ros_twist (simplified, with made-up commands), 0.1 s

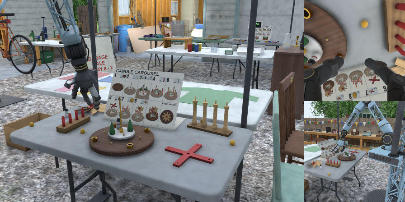R 663 173 156, 25 4 -97, 5 100 6, 45, tips 0 -35 176, 30 124 157, 0 33 178, -30 120 161. Base. Camera -28 -978 578, 65 69 -30, 72 -69 -1

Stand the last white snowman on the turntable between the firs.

twist: {linear: {x: 0.007, y: 0.238, z: -0.013}, angular: {x: -0.03, y: 0.00, z: 0.70}}
gripper: {position: 0.044}
thumb: {thumb_x: 0.000, thumb_y: 0.000, thumb_z: 0.000}
index: {index_x: 0.000, index_y: 0.000, index_z: 0.000}
middle: {middle_x: 0.000, middle_y: 0.000, middle_z: 0.000}
ring: {ring_x: 0.000, ring_y: 0.009, ring_z: -0.006}
cmd_vel: {linear: {x: 0.000, y: 0.000}, angular: {z: 0.00}}
